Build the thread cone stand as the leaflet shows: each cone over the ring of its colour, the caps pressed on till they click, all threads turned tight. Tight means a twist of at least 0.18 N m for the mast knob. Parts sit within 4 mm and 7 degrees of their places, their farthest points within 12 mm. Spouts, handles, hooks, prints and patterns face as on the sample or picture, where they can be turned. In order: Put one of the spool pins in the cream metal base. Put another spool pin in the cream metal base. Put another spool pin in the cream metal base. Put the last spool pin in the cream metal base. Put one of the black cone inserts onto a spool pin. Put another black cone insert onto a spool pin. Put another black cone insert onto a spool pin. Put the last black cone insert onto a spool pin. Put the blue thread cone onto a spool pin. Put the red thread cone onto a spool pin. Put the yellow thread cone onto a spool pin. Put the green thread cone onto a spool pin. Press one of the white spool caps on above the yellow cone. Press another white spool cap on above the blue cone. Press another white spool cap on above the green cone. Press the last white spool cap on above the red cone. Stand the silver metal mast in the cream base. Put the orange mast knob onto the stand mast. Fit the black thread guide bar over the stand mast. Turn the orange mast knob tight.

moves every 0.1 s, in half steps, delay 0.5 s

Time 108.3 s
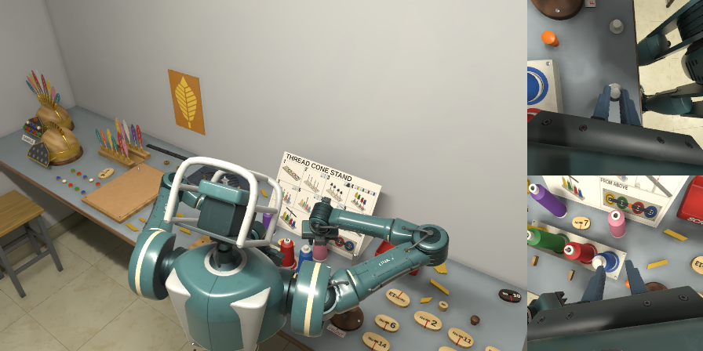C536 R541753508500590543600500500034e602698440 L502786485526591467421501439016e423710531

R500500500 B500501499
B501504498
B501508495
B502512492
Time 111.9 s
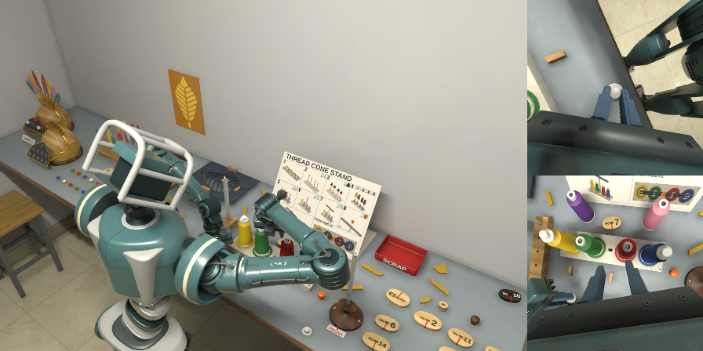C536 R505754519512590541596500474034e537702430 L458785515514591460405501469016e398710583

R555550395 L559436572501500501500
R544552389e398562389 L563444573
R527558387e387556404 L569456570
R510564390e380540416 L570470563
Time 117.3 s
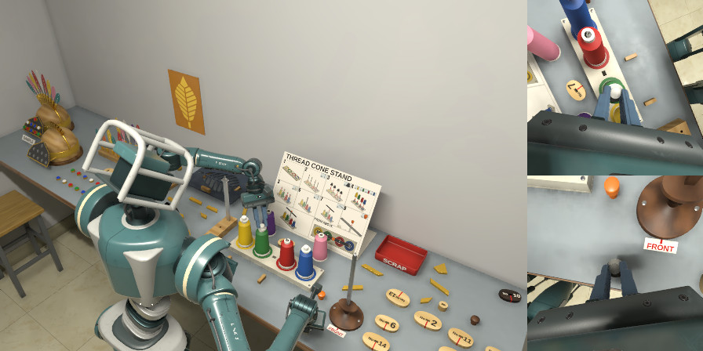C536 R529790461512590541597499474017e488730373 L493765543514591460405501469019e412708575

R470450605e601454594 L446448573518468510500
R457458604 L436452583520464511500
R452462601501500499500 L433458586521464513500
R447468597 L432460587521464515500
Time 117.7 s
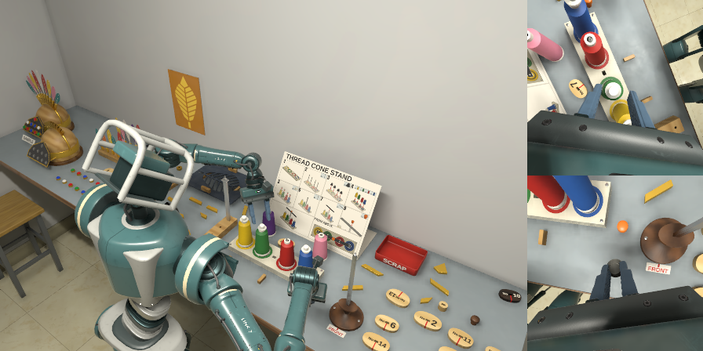C536 R529775478512591541596500473017e509727384 L492756545514592463406500466044e409702576

R450472591 L430460586520464517500
R461478571 L432464584517466517500e455462498
R474484550 L434466578514468517500
R489492526 L447472560511476514500
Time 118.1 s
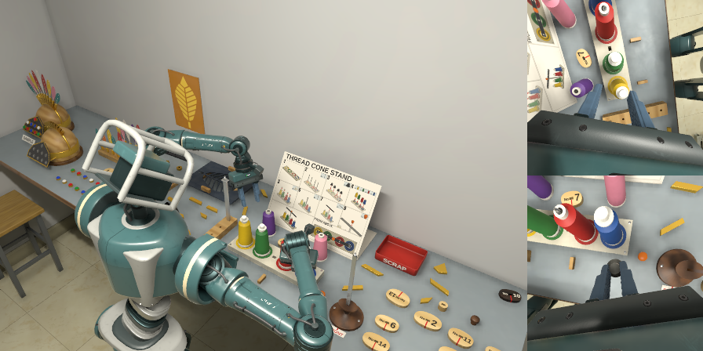C536 R522765500512591541596500473017e529715406 L480746560514597479416500445044e396691579

L462480541507484510500
R500500500 L480490523
L494496509501498501500
hold
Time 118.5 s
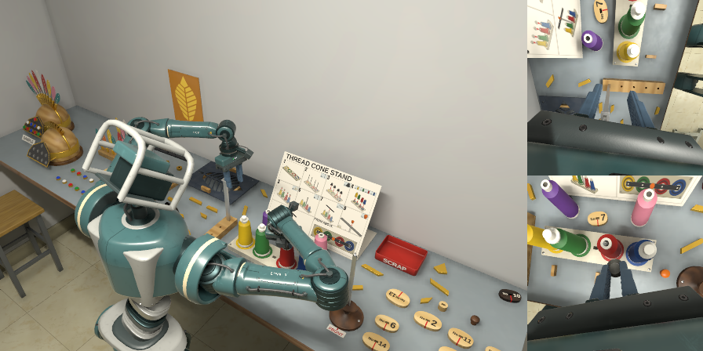C536 R512759517512591541596499473017e537705427 L465738579506600495434500425044e386683579

hold
hold
hold
R506502517
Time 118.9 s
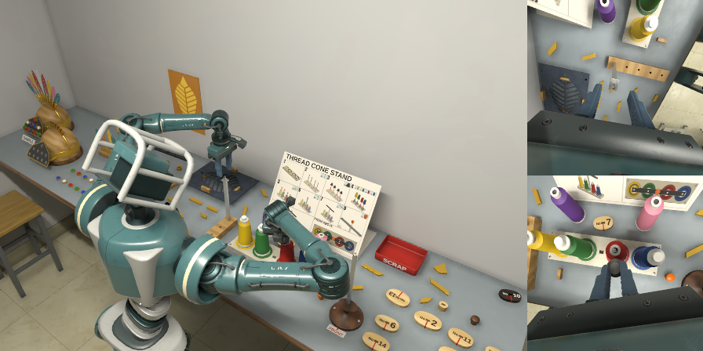C536 R511759519512590541596500473017e537704428 L458734586501600500442500419044e383682579

R513504532501500499500
R515506537
R513506532503500500500
R507506521
R501508507
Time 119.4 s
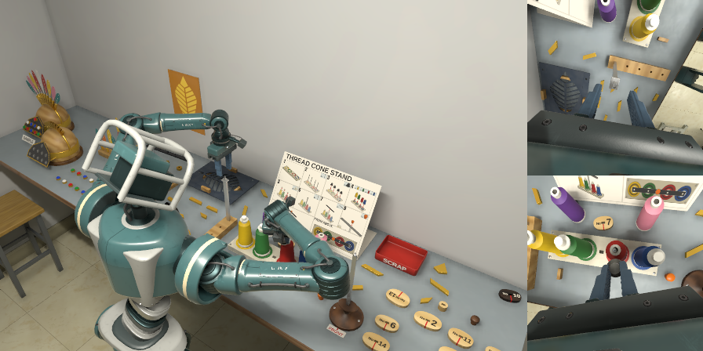C536 R511759519512590541596500474017e537704429 L458734586500600500442500419044e384682579

R500510500
R500512500
R500516500
R500518500
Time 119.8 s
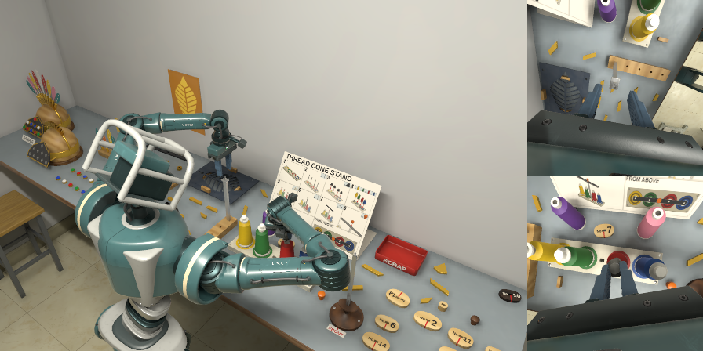C536 R514760527512590542596500474017e538704435 L458734586500600500442500419044e384682579

R501512499
R500504500
hold
hold
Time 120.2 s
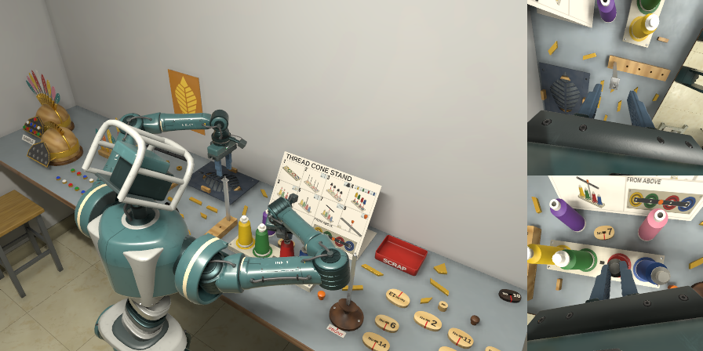C536 R514762527512590543596500474017e538705435 L458734586500600500442500419044e384682579

R501518499 L501526501
R501532499 L504550501500502500500
R500534497e500504508 L503560503
L503552503500502500460
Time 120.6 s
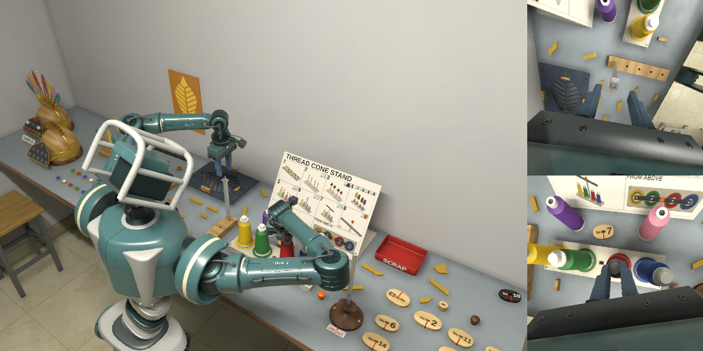C536 R514764527512590543596500474017e538705435 L458734586500600500442500419044e384682579

R501518496 L503532503500500500460
R500506494 L504510501500500500460
R500502497 L504500501500500500467
hold
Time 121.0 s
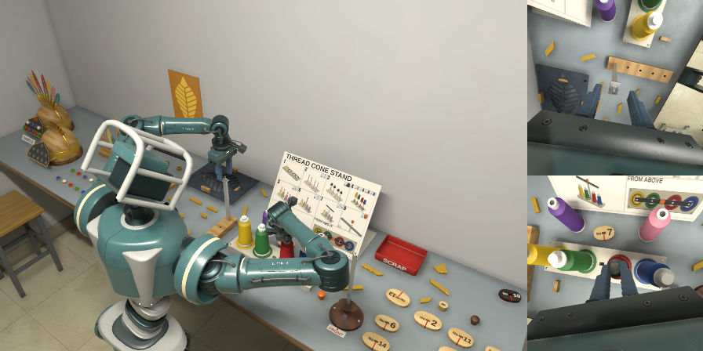C536 R514764528513588545597499474017e538705435 L458742586501600500441500419044e384685581

hold
hold
hold
hold
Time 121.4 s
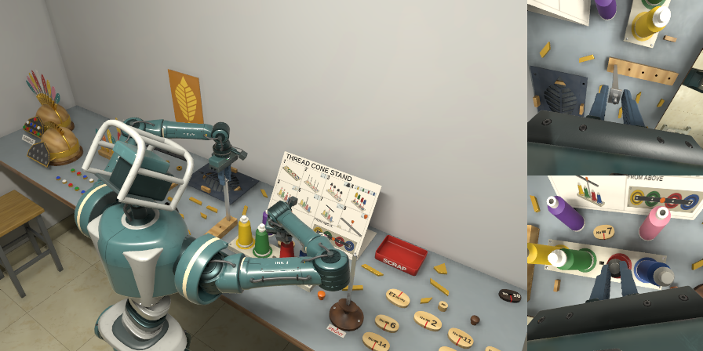C536 R514764527512589543596500474017e538705435 L458746587501600500441501419018e384687582

L500478500
R500500500497500500512 L500452497
L500432492e501466484
R500496500500500500514 L498424484
R500474500500498500500 L497428455
R501454496500492500509 L499440424
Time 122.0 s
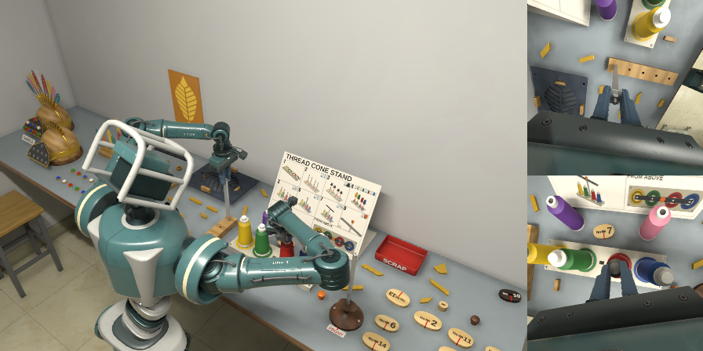C536 R514764527512590543596500474017e538705435 L458746587500600500441500419017e384686581

R507448482494474500500 L507458395
R515456464490456502500 L517472380
R528478446486440503500 L528484377e541466464
R536500432483430500500 L538490381
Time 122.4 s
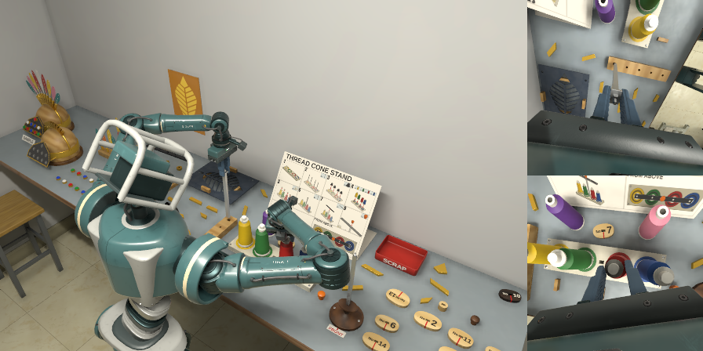C536 R513764527511590542596500474035e538704435 L458731584501600500441501419017e383679578

R540518427483426497500 L554494385
R542530432483424495500 L567494392500498500500
R543538439483424492500 L584496409
R543544444484424490500e497506492 L598500428e598506428
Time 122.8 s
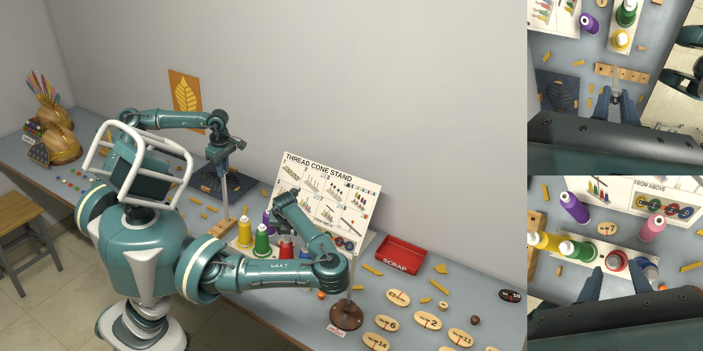C536 R516754522502592539600499497044e536705426 L461723561501600500441501420017e388672572

R546550450487424487500e499504496 L608510458e598524431
R546554456489424486500e500506497 L612522489e593542437
R543562461490424485500 L598544517
R539568466493424485500 L574564533
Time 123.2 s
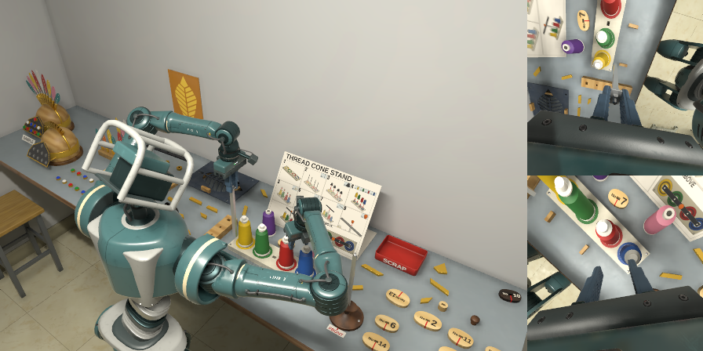C536 R525758507487596524587499549044e535709418 L473721537500600501441501419017e406669560

R534570474496428484500 L543566531
R527572481497434486500 L519554518
R515560490498448487500 L504530510
R507544496500464492500 L500510506
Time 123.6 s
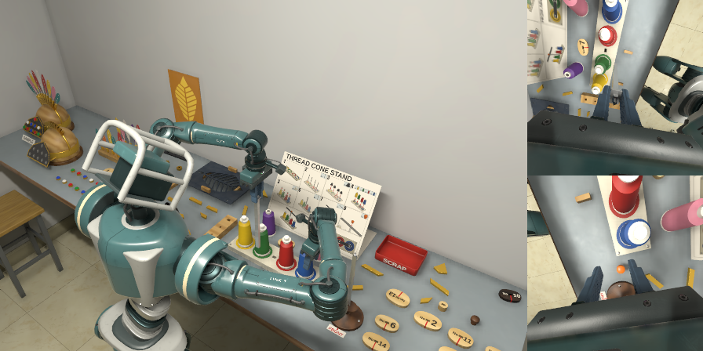C536 R535769497488599508548499588044e534711418 L496724530500600500441500419017e425677547

R501524499500480494500
hold
hold
L500500500
